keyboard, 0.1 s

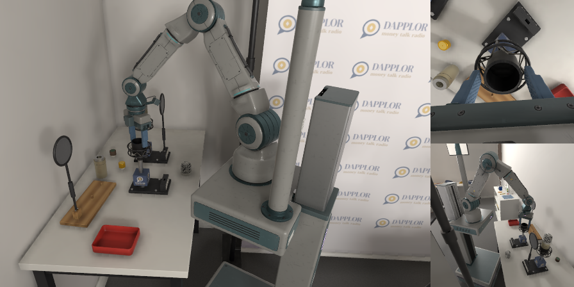R -274 568 1077, 0 100 0, 74 0 -67, 66. Base. Camera 786, 2 47 88, 100 -4 0

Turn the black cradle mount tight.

> q11
